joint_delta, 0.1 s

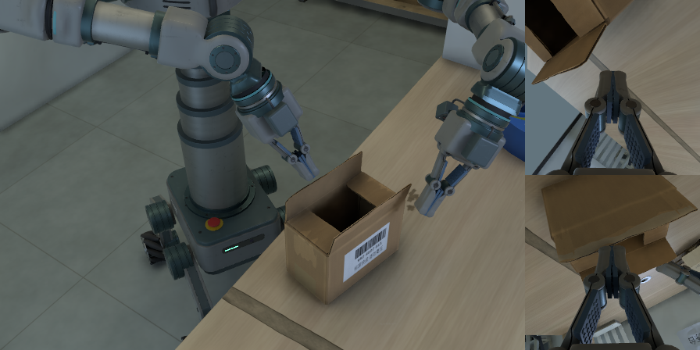R joints 121 27 -115 98 -76 47 -119, 569 -19 189, 28 38 -88, -14 93 35, 0. L joints 91 27 -79 56 110 -74 1, 679 119 149, 8 -56 -82, 42 77 -49, 0. Torso joints 262. Camera 1141 -312 753, -70 27 -67, 41 91 -6

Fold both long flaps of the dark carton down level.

R499491486541464478560501 L495447518446502513482501
